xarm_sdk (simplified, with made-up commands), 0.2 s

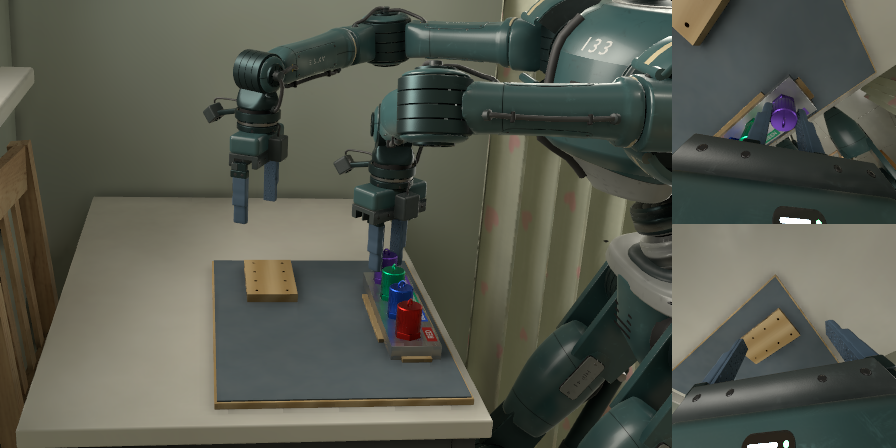R 538 -196 118, 0 0 -100, -43 -90 0, 110. L 346 -93 66, 0 0 -100, -82 -58 0, 33. Base. Camera 625 1305 622, -13 -93 -33, -99 12 5
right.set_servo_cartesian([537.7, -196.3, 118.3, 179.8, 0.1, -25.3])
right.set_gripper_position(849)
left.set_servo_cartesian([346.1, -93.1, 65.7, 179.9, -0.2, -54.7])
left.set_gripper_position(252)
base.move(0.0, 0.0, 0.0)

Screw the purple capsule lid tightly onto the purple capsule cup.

right.set_servo_cartesian([537.6, -196.2, 118.3, 179.8, 0.1, -25.3])
left.set_servo_cartesian([345.4, -92.4, 65.7, 179.9, -0.2, -60.6])
left.set_gripper_position(121)
